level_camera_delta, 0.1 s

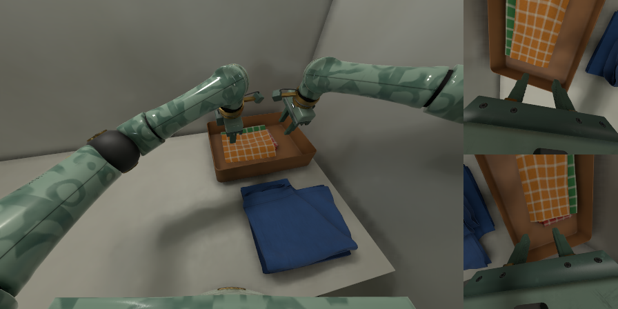R 197 358 456, -12 96 27, -21 -29 93, 46. L -3 357 411, 0 96 30, 20 29 -94, 47. Base. Head 0 49. Camera 553, 0 75 66, 100 0 0

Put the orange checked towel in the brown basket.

R502481494498500498504 L501480494498500500503 B500500500
